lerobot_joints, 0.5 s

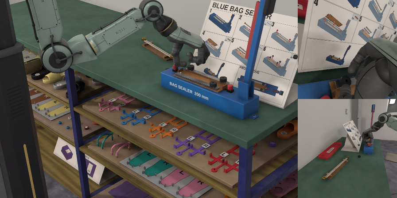R joints 26 -2 116 -9 -75 13, 510 -223 83, 4 -2 -100, 77 -64 5, 16, tips 22 32 129, 23 82 130, 8 53 89, -13 48 79. Torso joints 715. Base. Camera -673 -1318 795, 59 66 -46, 73 -68 -5
{"j1.pos": 26.0, "j2.pos": -2.2, "j3.pos": 116.3, "j4.pos": -8.8, "j5.pos": -75.3, "j6.pos": 13.3, "grip.pos": 14, "thumb_x.pos": 21.8, "thumb_y.pos": 31.8, "thumb_z.pos": 128.7, "index_x.pos": 22.8, "index_y.pos": 81.5, "index_z.pos": 130.4, "middle_x.pos": 8.2, "middle_y.pos": 52.6, "middle_z.pos": 89.4, "ring_x.pos": -13.2, "ring_y.pos": 48.4, "ring_z.pos": 79.4, "t1.pos": 715.5, "forward.pos": 0.0, "left.pos": 0.0, "turn_left.pos": 0.0}

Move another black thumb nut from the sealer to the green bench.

{"j1.pos": 26.1, "j2.pos": -2.8, "j3.pos": 114.5, "j4.pos": -9.2, "j5.pos": -72.9, "j6.pos": 13.6, "grip.pos": 14, "thumb_x.pos": 21.7, "thumb_y.pos": 31.0, "thumb_z.pos": 128.6, "index_x.pos": 22.7, "index_y.pos": 81.4, "index_z.pos": 130.5, "middle_x.pos": 8.2, "middle_y.pos": 52.8, "middle_z.pos": 89.2, "ring_x.pos": -13.3, "ring_y.pos": 48.9, "ring_z.pos": 78.8, "t1.pos": 715.5, "forward.pos": 0.1, "left.pos": 0.0, "turn_left.pos": 0.0}
